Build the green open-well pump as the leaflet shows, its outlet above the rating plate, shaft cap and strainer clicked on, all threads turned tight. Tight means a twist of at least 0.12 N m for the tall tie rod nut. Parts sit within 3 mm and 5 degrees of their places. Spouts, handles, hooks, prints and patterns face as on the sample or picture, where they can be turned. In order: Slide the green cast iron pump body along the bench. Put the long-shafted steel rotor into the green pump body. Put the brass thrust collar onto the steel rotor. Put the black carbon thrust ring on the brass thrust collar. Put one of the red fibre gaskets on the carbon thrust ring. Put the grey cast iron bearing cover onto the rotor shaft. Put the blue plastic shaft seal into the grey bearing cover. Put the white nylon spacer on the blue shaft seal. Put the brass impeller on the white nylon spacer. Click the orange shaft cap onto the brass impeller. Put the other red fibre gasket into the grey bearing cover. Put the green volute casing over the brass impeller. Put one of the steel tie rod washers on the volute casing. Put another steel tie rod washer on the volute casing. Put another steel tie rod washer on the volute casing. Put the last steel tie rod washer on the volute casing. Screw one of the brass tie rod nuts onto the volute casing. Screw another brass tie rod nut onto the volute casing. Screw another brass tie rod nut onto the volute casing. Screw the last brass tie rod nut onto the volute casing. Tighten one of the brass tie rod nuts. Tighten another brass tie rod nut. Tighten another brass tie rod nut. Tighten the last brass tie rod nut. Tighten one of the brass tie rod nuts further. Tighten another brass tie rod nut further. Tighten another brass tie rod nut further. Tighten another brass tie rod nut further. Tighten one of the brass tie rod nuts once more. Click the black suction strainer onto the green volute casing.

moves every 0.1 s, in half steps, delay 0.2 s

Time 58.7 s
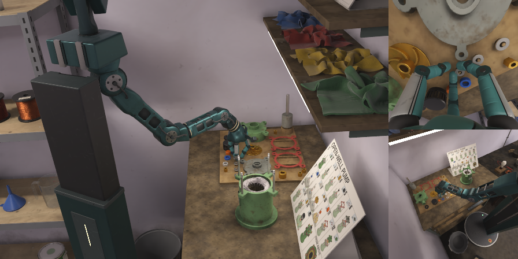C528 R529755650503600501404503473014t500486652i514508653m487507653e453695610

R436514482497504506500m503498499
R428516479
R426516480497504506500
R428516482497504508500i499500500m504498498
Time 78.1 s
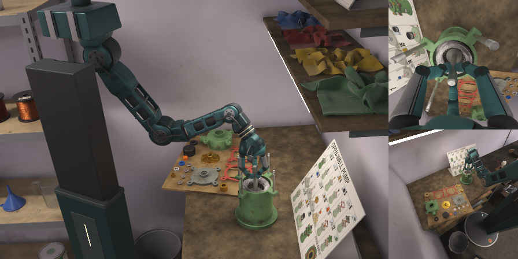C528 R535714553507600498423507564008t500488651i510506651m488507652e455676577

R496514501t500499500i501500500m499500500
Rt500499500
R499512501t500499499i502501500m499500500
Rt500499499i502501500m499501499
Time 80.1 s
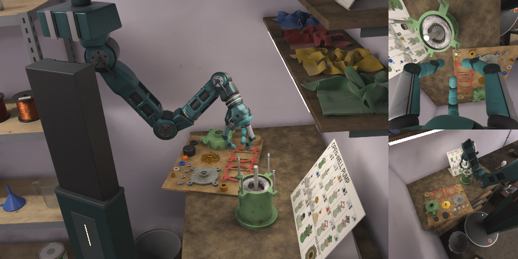C528 R524694574505600499438504578042t500471652i525514652m475515653e458675586

R456590555501532504500
R463598543501530504500
R469604534503528503500
R473608527503524503500
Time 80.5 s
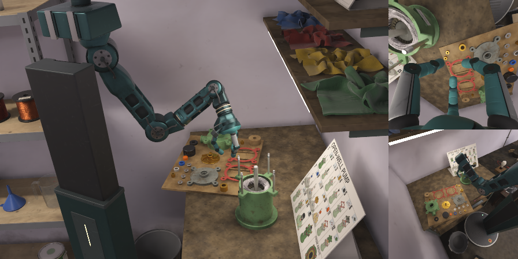C528 R514710588502600499458502591042t500471652i525514652m475515653e448680592

R479608518501520501500
R484602510501514501500
R489590506501510501500
R494568503
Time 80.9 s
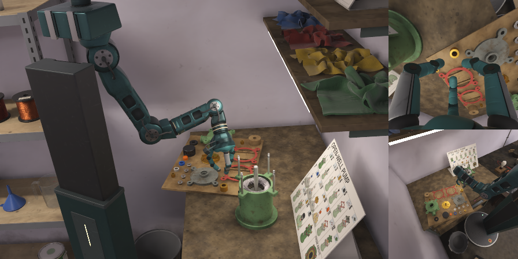C528 R508735593500600500474500597042t500471652i525514652m475515653e440682593

R499542501501502499500
R500518500
hold
hold
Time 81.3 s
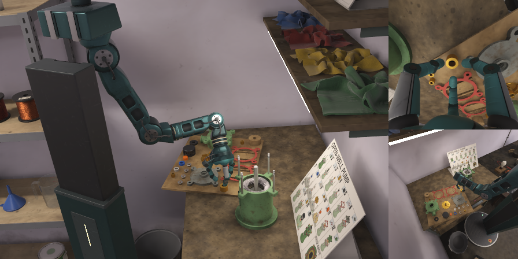C528 R508746593500600500477499597042t500471652i525514652m475515653e440683593

hold
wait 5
R504502501
hold
hold
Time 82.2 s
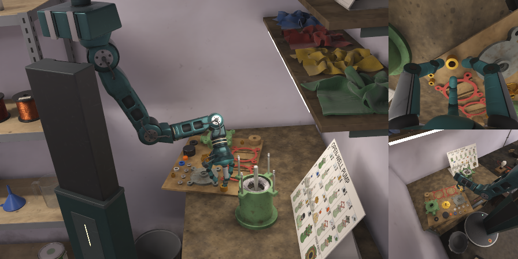C528 R507746593500600501477499597042t500471652i525514652m475515653e440683593

hold
R500512497497500500500
R501522496
R503526497
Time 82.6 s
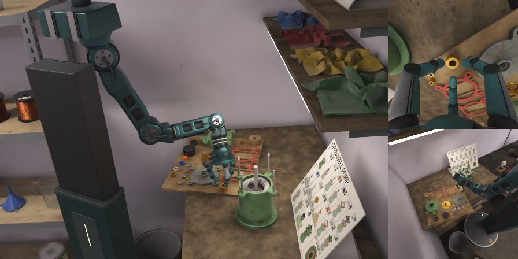C528 R508746593500600501477499597042t500471652i525514652m475515653e441682593

R504522499
R501516499
R500508500
hold
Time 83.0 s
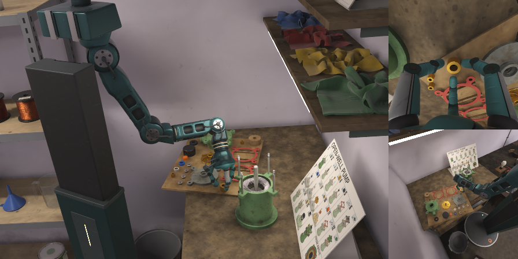C528 R509751593500600499477501597042t500471652i525514652m475515653e442682593

hold
R500500500
hold
Rt500502500i498499500m503498500
Rt500508500i493496500m508496500
Rt500511500i490494500m510494500
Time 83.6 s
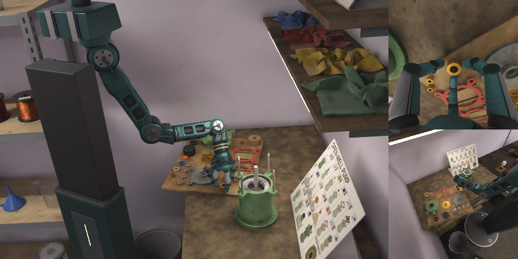C528 R509752593500600499477501597041t500471652i525514652m475515653e442682593

Rt500501500i497498499m503498499
Rt500503498i493496496m508496496
Rt500509495i486492492m515491491
R500498500t500514493i482490490m518490489
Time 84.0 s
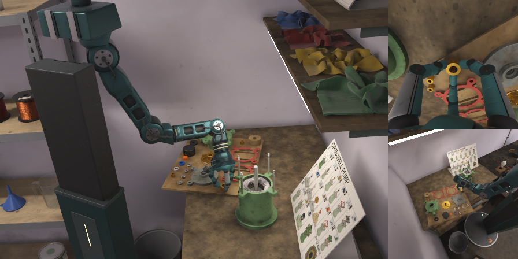C528 R509752593500600499477501597029t500477652i520511652m481511653e442682593

R500484500
R500468500i484491491m516491491
R503444500500498500500
R504424499
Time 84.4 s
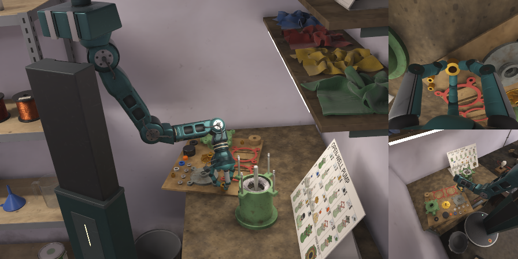C528 R509750593500600499477501597025t500478651i517510651m483510651e442682593

R511408494500496500500
R517400491500494500500
R524396487500492500500
R525396483500490500500
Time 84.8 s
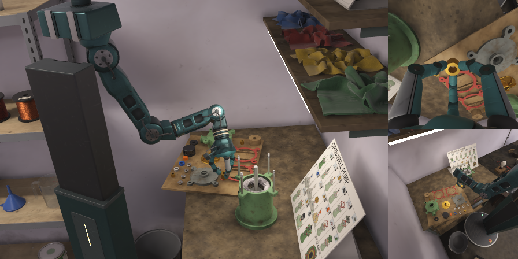C528 R511731592500600499474501596025t500478651i517510651m483510651e442682593

R530400476499488501500
R532404467499488501500
R537410457500488500500i485490492m515490492
R539414449500488500500i485490492m515490492
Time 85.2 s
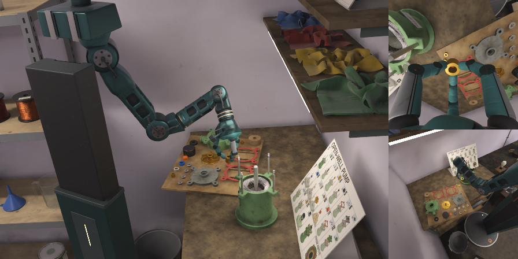C528 R516712588500600499467501594025t500478651i517510651m483510651e448679593

R544424439500488500500i485490492m515490492
R545434432500488500500i485490492m515490492
R546446422500488500500i485490492m515490492
R546458416500488500500i485490492m515490492
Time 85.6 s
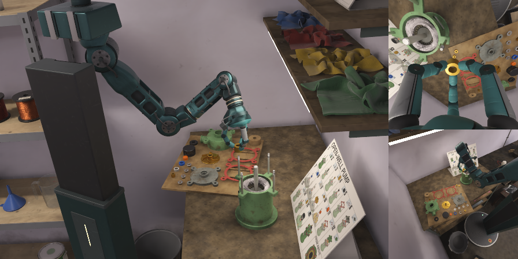C528 R525695577500600499459500591025t500478651i517510651m483510651e460673590

R542478418500490500500i485489492m515490492
R534496426500492500500i485489492m515490492
R522512449499494499500i485489492m515490492
R513520473i485489491m514490491
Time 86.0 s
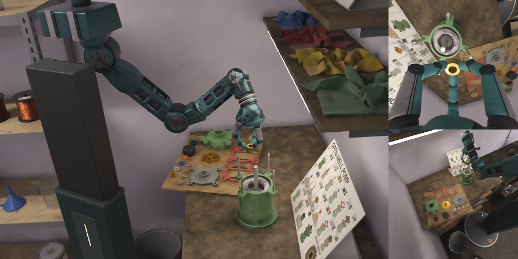C528 R535689558499600500451500587025t500478651i517510651m483510651e470665579

R503516492i486489491m514490491
Ri486489491m514490492
Ri486489491m514490492
Ri486489491m514490492
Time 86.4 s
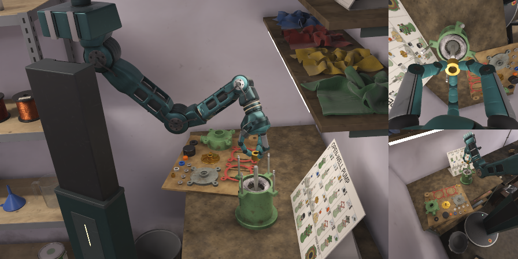C528 R536692554500600499450500587024t500478651i517510651m483510651e470665578

Ri486489492m514490492
Ri486489492m514489492
Rt500514494i486489492m514489492
Ri486489492m514489492
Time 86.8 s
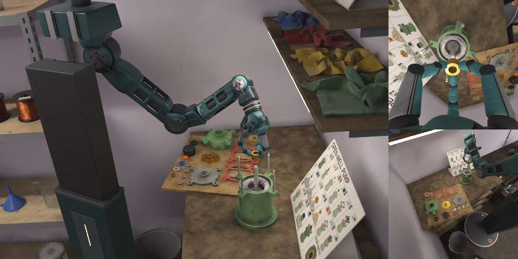C528 R536692555500600499450501587025t500478651i517510651m483510651e470665578

Ri486488492m514489492
Ri486488492m514489492
R500502500i486488491m514489492
R499516499i486488491m514489492
R496532496499500499500i486488491m514489492
R496536496i486488491m513489492
R499530499i486488491m513489492
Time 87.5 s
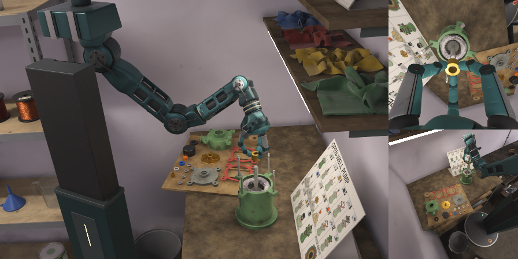C528 R537693554500600499450501587025t500478651i517510651m483510651e469665578

R500520500i486488491m513489492
R499518501i487488491m513489492
R499526501i487488491m513489492
R500540500i487488491m513489492
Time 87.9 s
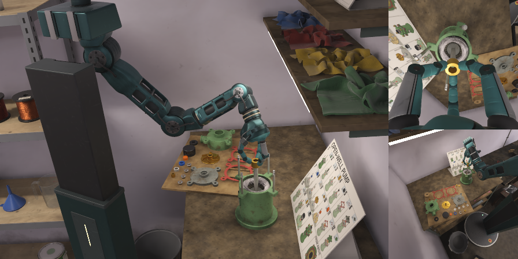C528 R536699554501600499450502587025t500478651i517510651m483510651e467668578

R500558500i487488492m513488492
R500570500i487488492m513488492
R499576501i487488492m513488492
R499570501i487487492m513488492
